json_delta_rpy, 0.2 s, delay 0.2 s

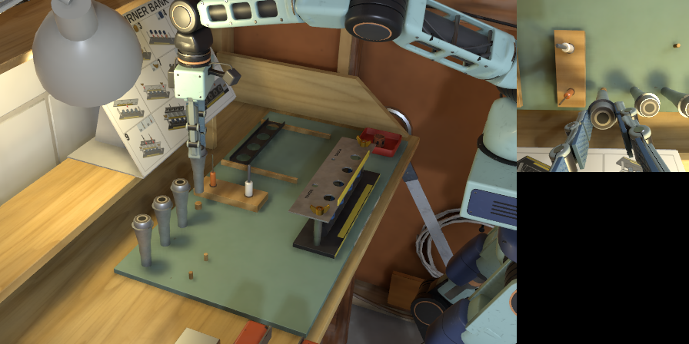R 638 184 176, 1 0 -100, -27 96 0, 32. Base. Camera 55 1199 835, 34 -78 -53, -91 -41 2

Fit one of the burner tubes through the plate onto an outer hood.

{"arm": {"position": {"x": -34.5, "y": -26.2, "z": 18.9}, "rotation": {"roll": 0.1, "pitch": 0.0, "yaw": 19.8}, "grip": 0.00}}
